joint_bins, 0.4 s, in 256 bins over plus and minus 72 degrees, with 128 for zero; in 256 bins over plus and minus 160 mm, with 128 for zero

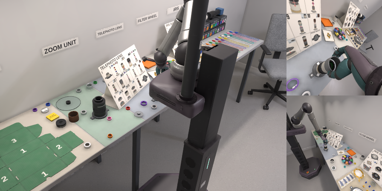R joints 56 64 29 120 41 -51 -32, 402 -238 158, 0 -1 -100, 50 -87 0, 53, tips 14 12 124, 23 79 125, 6 81 126, -10 43 56, -22 41 51. Torso joints 912. Base. Camera -536 944 1056, 55 -61 -57, -72 -69 3

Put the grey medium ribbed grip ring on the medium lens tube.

128 135 127 124 124 126 129 101 128 128 128 128 128 128 128 128 128 128 128 128 128 128 128 127 128 128 128
